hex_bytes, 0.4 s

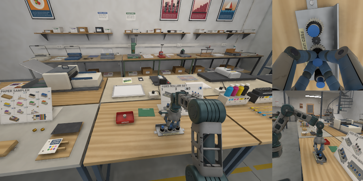R 270 639 572, 0 100 0, 71 0 71, 13, tips 0 -16 157, 16 0 157, 0 16 157, -16 0 157. Base. Camera 702, 0 49 87, 100 0 0

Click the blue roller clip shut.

801801806800800800BF38006F080591180081A80092180B6DA80081F800800800
